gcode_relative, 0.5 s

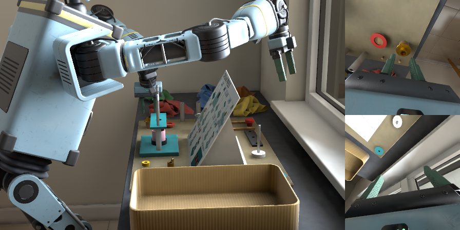R 653 -412 314, 13 -22 -97, 86 52 0, 110. L 464 190 89, 13 23 -97, -87 50 0, 38. Base. Camera -489 -1592 654, 49 82 -28, 85 -52 -3

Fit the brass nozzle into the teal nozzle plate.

T2 G91 G1 X0.1 Y0.0 Z-7.6
